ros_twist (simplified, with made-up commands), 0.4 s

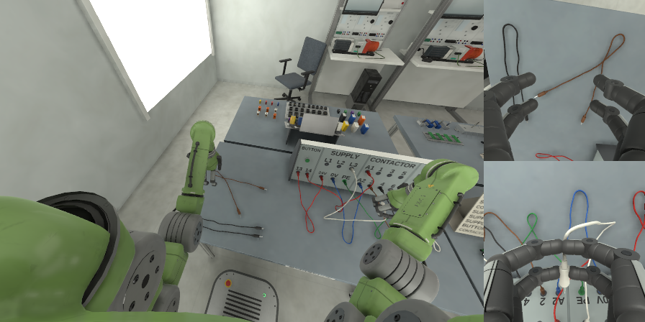R 482 -451 1054, 0 0 -100, 0 100 0, 0, tips 19 -7 129, 18 4 128, -18 11 131, -18 -12 132. L 483 250 1055, 0 0 -100, 99 12 0, 68, tips 18 42 144, 18 -42 144, -18 -42 144, -18 42 144. Base. Head 14 50. Camera 108 19 1663, 62 16 -77, 25 -97 0

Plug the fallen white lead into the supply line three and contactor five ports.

right_twist: {linear: {x: 0.001, y: -0.001, z: -0.001}, angular: {x: 0.00, y: 0.00, z: 0.00}}
right_gripper: {position: 0.000}
right_thumb: {thumb_x: 0.000, thumb_y: 0.000, thumb_z: 0.000}
right_index: {index_x: 0.000, index_y: 0.000, index_z: 0.000}
right_middle: {middle_x: 0.000, middle_y: 0.000, middle_z: 0.000}
right_ring: {ring_x: 0.000, ring_y: 0.000, ring_z: 0.000}
left_twist: {linear: {x: 0.001, y: -0.001, z: 0.000}, angular: {x: 0.00, y: 0.00, z: 0.00}}
left_gripper: {position: 0.068}
left_thumb: {thumb_x: 0.000, thumb_y: 0.000, thumb_z: 0.000}
left_index: {index_x: 0.000, index_y: 0.000, index_z: 0.000}
left_middle: {middle_x: 0.000, middle_y: 0.000, middle_z: 0.000}
left_ring: {ring_x: 0.000, ring_y: 0.000, ring_z: 0.000}
cmd_vel: {linear: {x: 0.021, y: -0.036}, angular: {z: 0.004}}
head: {pan: 0.00, tilt: 0.00}
